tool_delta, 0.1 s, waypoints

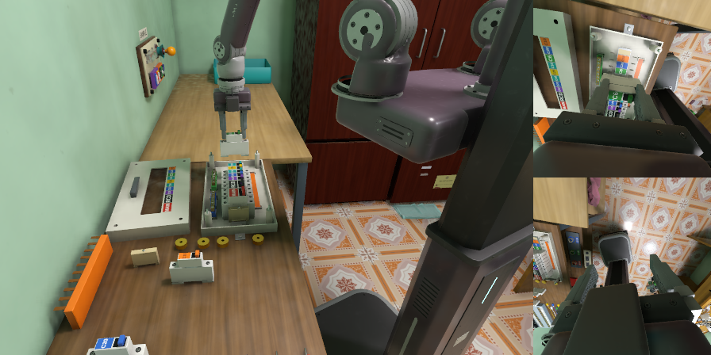R 337 132 1031, 0 100 0, 89 0 46, 94. L -85 349 813, 1 100 -1, 99 -1 13, 44. Base. Camera 502, 1 52 86, 100 -2 0

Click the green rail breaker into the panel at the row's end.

R500500500 L503499550500501500490 B500500500
